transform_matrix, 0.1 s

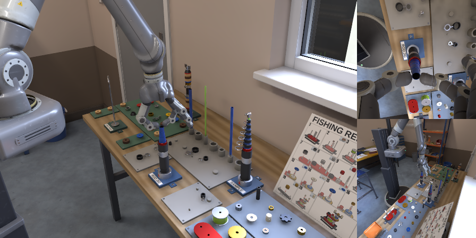R 463 -157 215, 6 -3 -100, 87 -49 7, 12, tips 0 -20 158, 30 94 176, 0 16 160, -30 95 176. Base. Camera -266 -850 763, 68 57 -46, 63 -78 -4
matrix: 0.490 0.870 0.061 0.463 0.872 -0.489 -0.034 -0.157 0.000 0.069 -0.998 0.215; gripper: 0.012; thumb: 0.000 -0.020 0.158; index: 0.030 0.094 0.176; middle: 0.000 0.016 0.160; ring: -0.030 0.095 0.176
base: 0.000 0.000 0.000

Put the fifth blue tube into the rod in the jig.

gripper: 0.021; thumb: 0.000 -0.024 0.157; index: 0.030 0.112 0.166; middle: 0.000 0.021 0.160; ring: -0.030 0.112 0.166
